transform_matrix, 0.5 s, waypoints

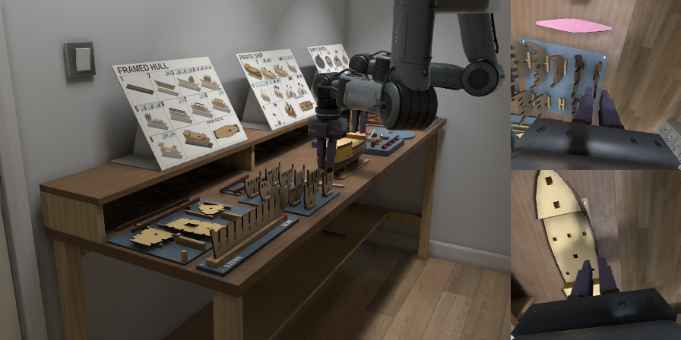R 302 -271 942, 0 1 -100, -100 1 0, 16. L 284 52 910, 0 0 -100, -100 1 0, 16. Base. Camera -215 1296 1277, 48 -83 -28, -86 -50 -1
right matrix: -0.008 -1.000 -0.001 0.302 -1.000 0.008 0.005 -0.271 -0.005 0.001 -1.000 0.942; gripper: 0.016
left matrix: -0.011 -1.000 0.004 0.284 -1.000 0.011 0.002 0.052 -0.002 -0.004 -1.000 0.910; gripper: 0.016
base: 0.000 0.000 0.000

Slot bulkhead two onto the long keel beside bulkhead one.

left matrix: -0.027 -1.000 0.004 0.285 -1.000 0.027 0.001 0.052 -0.001 -0.004 -1.000 0.870
